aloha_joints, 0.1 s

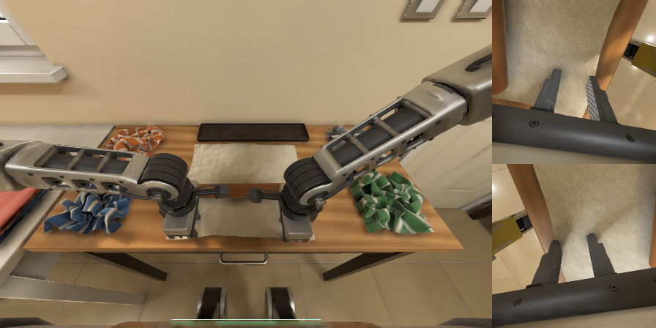R joints 104 23 -132 130 -104 54 16, 276 -99 813, 0 0 -100, 100 1 0, 34. L joints 74 44 -101 132 -113 82 1, 283 131 818, 0 0 -100, -100 -1 0, 34. Torso joints 385. Base. Head 0 50. Camera 117 0 1254, 65 0 -76, 0 -100 0
[1.298, 0.769, -1.754, 2.306, -1.972, 1.437, 0.026, 0.31, 1.814, 0.410, -2.296, 2.270, -1.813, 0.950, 0.277, 0.31, 0.385, 0.000, 0.000, 0.000, 0.001, 0.868]

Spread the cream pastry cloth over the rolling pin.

[1.296, 0.769, -1.755, 2.305, -1.973, 1.436, 0.025, 0.31, 1.810, 0.409, -2.299, 2.267, -1.818, 0.947, 0.278, 0.31, 0.385, 0.000, 0.000, 0.000, 0.002, 0.866]
